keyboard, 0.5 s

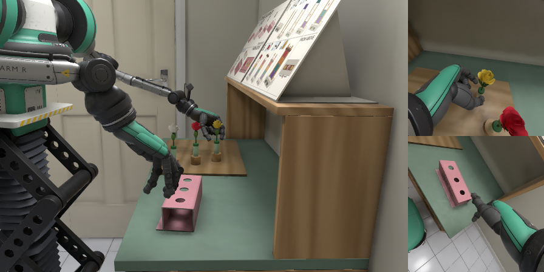R -116 235 532, -14 99 -7, 86 15 49, 0, tips 64 96 80, 21 63 125, -2 93 117, -13 90 122, -32 88 110. L 45 280 1107, 25 74 -62, -92 -2 -39, 22, tips 16 -21 124, 15 -72 125, 6 -44 74, -10 -40 66, -22 -39 60. Base. Camera 1136, 0 24 97, 100 -1 0

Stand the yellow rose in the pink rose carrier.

L> d4 f10 s8 x10 thumb 0 -5 0 index 0 7 0
